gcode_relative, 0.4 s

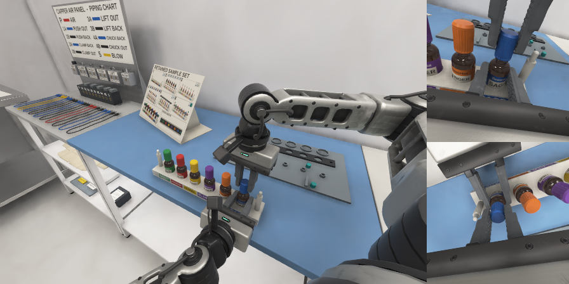R 317 -286 101, 0 0 -100, 94 34 0, 22. L 316 -283 46, 42 -89 -17, -91 -42 0, 31. Base. Camera 113 -50 422, 69 -47 -55, -57 -82 0

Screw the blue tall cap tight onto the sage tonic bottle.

T1 G91 G1 X-0.1 Y0.1 Z-0.4 A0.4 B-0.1 C-46.2 S14.5
T2 G91 G1 X0.0 Y0.0 Z0.0 A0.0 B0.0 C0.0 S0.0
